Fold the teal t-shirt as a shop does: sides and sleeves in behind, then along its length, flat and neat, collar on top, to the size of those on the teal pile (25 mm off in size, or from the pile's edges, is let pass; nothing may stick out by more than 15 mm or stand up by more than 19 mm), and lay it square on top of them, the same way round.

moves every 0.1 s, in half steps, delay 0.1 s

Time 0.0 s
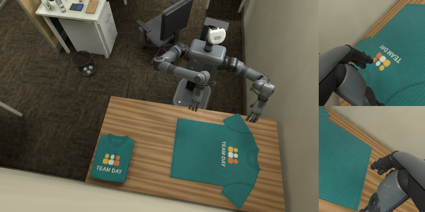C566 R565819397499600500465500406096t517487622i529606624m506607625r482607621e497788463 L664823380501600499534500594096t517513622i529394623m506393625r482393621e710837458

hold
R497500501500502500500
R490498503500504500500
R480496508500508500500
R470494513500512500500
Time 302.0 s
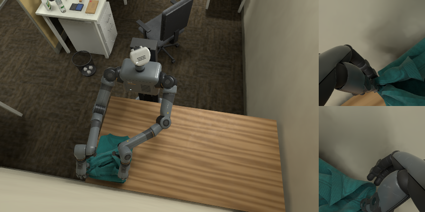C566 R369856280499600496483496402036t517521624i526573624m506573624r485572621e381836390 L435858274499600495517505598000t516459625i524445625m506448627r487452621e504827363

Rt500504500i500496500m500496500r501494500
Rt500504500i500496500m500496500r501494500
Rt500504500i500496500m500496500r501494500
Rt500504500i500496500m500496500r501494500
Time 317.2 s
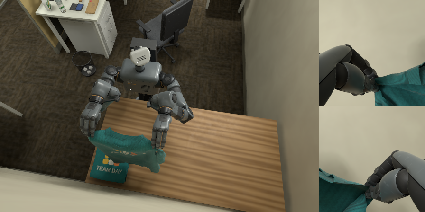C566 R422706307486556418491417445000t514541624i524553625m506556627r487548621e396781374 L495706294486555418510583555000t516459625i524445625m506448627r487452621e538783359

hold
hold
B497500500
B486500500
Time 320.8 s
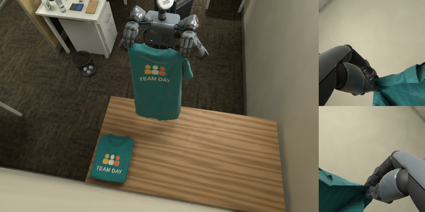C566 R459706434484556418490417445000t514541624i524552625m506556627r487548621e435781501 L532706420484555418510583554000t516459625i524445626m506448627r487452621e575783484

R496498501
hold
hold
hold
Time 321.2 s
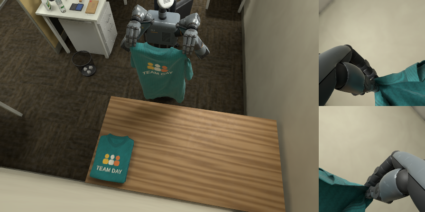C566 R460706435485556418490417445000t514541624i524552625m506556627r487548621e436781502 L533706422486555418509583555000t516459625i524445626m506448627r487452621e577783486

R504496508 L504496508
hold
hold
hold
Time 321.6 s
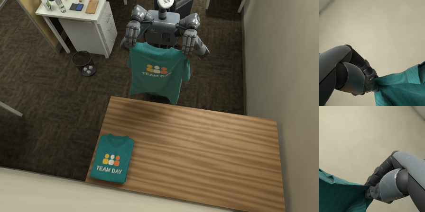C566 R461706435485555418490417445000t514541624i524552625m506556627r487548621e436781502 L533706422486555418509583554000t516459625i524445626m506448627r487452621e576783486

hold
hold
hold
hold
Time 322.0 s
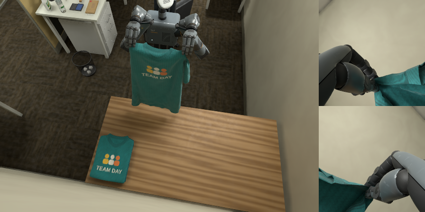C566 R460706435485556418490417445000t514541624i524552625m506556627r487548621e436781502 L533706422486555418510583555000t516459625i524445626m506448627r487452621e576783486

hold
hold
hold
hold
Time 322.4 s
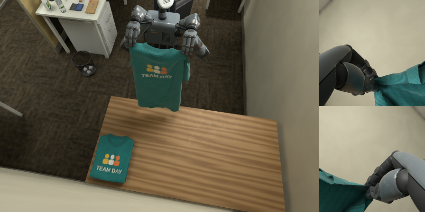C566 R460706435485556418490417445000t514541624i524552625m506556627r487548621e436781502 L533706422486555418509583555000t516459625i524445626m506448627r487452621e576783486

hold
hold
hold
hold
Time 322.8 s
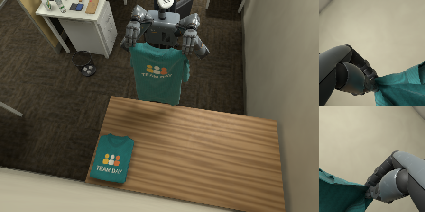C566 R460706435485556418490417445000t514541624i524552625m506556627r487548621e436781502 L533706422486555418509583555000t516459625i524445626m506448627r487452621e576783486

hold
hold
hold
hold
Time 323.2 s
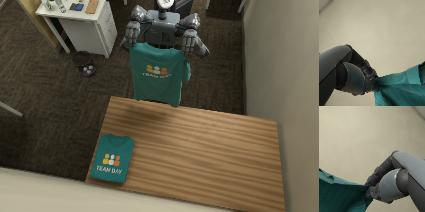C566 R460706435485556418490417445000t514541624i524552625m506556627r487548621e436781502 L533706422486555418509583555000t516459625i524445626m506448627r487452621e576783486

hold
hold
hold
hold
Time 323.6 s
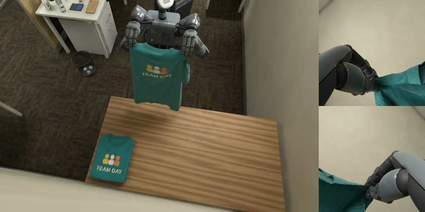C566 R460706435485556418490417445000t514541624i524552625m506556627r487548621e436781502 L533706422486555418509583555000t516459625i524445626m506448627r487452621e576783486

hold
hold
hold
hold
